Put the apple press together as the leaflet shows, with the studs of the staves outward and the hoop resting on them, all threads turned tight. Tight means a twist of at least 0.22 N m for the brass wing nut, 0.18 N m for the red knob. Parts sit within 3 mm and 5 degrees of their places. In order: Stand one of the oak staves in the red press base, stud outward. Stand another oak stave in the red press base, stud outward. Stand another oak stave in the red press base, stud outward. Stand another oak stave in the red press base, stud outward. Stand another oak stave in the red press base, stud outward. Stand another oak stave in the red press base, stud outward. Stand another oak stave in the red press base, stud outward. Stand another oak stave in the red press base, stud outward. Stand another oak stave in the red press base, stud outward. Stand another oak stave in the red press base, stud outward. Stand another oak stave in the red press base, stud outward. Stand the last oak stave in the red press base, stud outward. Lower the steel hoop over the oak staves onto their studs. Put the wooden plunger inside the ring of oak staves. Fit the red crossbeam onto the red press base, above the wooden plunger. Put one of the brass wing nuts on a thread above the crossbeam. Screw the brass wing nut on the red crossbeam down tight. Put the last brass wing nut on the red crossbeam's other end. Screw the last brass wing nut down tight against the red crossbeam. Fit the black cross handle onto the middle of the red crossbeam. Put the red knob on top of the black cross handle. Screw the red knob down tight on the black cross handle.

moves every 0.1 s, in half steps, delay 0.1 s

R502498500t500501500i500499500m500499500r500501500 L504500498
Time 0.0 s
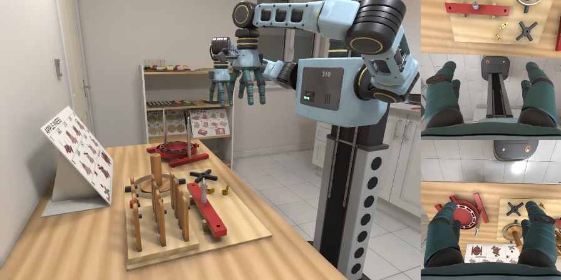C516 R508537523500600500536500407112t519434631i519566631m481566631r481434631e537495592 L523523442500600500464500593112t519566631i519434631m481434631r481566631e584480397

Rt500512500i500488500m500488500r500512500 L514500482
L532500456
R504498498t500511500i500489500m500489500r500511500 L554498420
Rt500510499i500490499m500490499r500510499 L577498388
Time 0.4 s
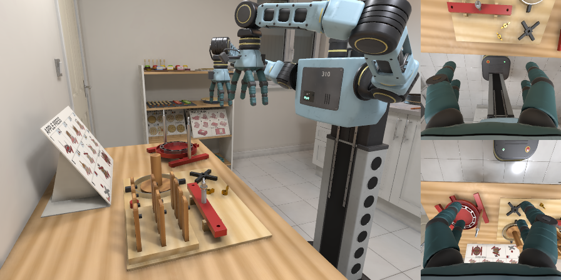C516 R508537523500600500536500407095t519445631i519556632m481556632r481444632e537495592 L525523438500600500464500593112t519566631i519434631m481434631r481566631e586481395

Rt500511500i500490500m500490500r500510500 L591498368
R504496498t500511500i500489500m500489500r500511500 L599500358e616532419
Rt500512500i500489500m500489500r500511500 L601500356e622538429
Rt500512500i500489500m500489500r500511500 L599500358e620544441
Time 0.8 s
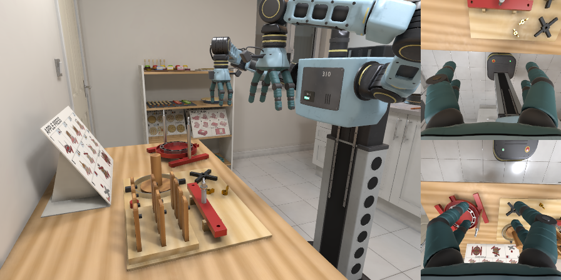C516 R508537522500600500536500407071t519457631i519545631m481545631r481455631e537495592 L539523418499600500464499593112t519566631i519434631m481434631r481566631e601485382

Rt500512500i500489500m500489500r500511500 L591500372e606544456
Rt500512500i500489500m500489500r500511500 L574500394e586538470
Rt500512500i500488500m500488500r500512500 L554500426
Rt500505500i500488500m500488500r500512500 L530500458
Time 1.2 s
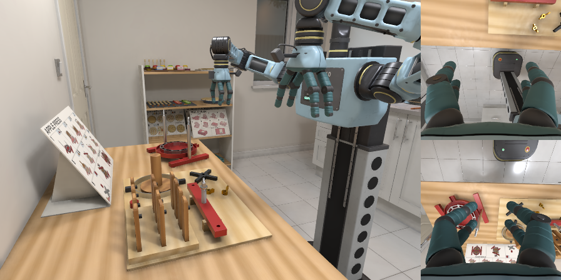C516 R508537522500600500536500407044t519472631i519532632m481532632r481468632e537495592 L552523399499600501464499593112t519566631i519434631m481434631r481566631e619491374

Rt500506500i500493500m500493500r500507500
Ri500494500m500494500r500506500
Rt500505499i500493498m500493498r500507498
R502498502t500513495i500480493m500480493r500520493
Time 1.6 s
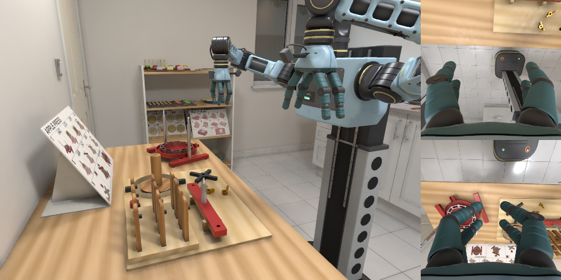C516 R508537522500600500536500407029t519479631i519523632m481523632r481477632e537495592 L554523395500600500464500593112t519566631i519434631m481434631r481566631e623493373

Rt500500499i500498500m500498500r500502500
Rt500497501
Ri500508503m500508503r500492503
R504498502 L504498502
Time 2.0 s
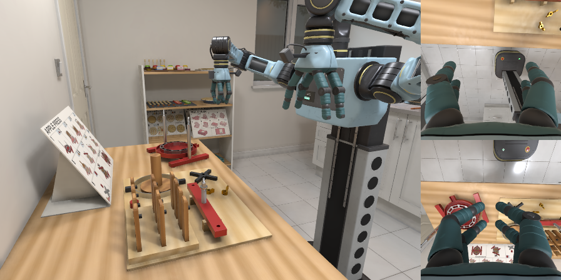C516 R508537522500600500536500407020t519481630i519517630m481517630r481483630e537495592 L554523395500600500464500593112t519566631i519434631m481434631r481566631e623493373

hold
hold
hold
hold
R502498500 L502498500
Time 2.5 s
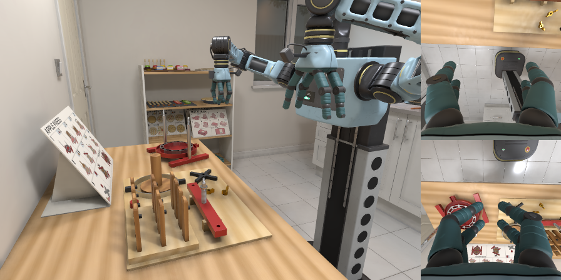C516 R508537522500600500536500407023t519480631i519520631m481520631r481480631e537495592 L555523395500600500464500593112t519566631i519434631m481434631r481566631e623493373

R502486500e498486498 L502488500e500488500
R502470500e498470498 L504470500e500470500
R502452502e500452498 L504452502e498454500
R502440502e500446498 L504440502e498444500
R502440502e498444498 L502438502e496442500
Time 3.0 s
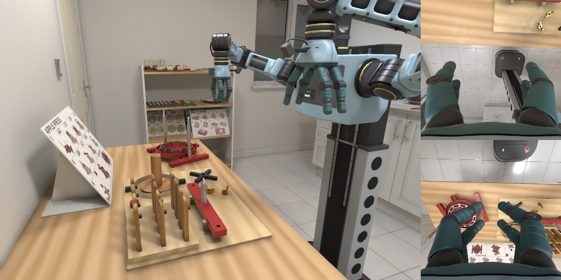C516 R508533522500600500536500407023t519480631i519520631m481520631r481480631e537491592 L555520395500600500464500593112t519566631i519434631m481434631r481566631e623490373

R502448502e498446498 L502448502e498446500
R502468500 L502468500e500462500
L502484500
hold
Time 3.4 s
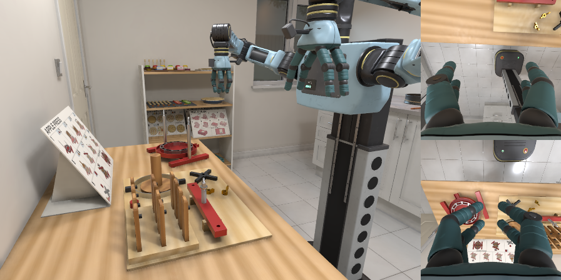C516 R508525523500600500536500407023t519480631i519520631m481520631r481480631e537483592 L555511395500600500464500593112t519566631i519434631m481434631r481566631e623482373

hold
hold
hold
R502498502 B502501501
B509507505
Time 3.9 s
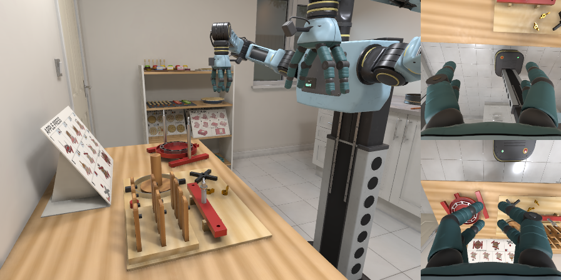C516 R508524522500600500536500407023t519480631i519520631m481520631r481480631e537482592 L555511395500600500464500593112t519566631i519434631m481434631r481566631e623481373

B519515510
B530522515
B538529520
B545535524
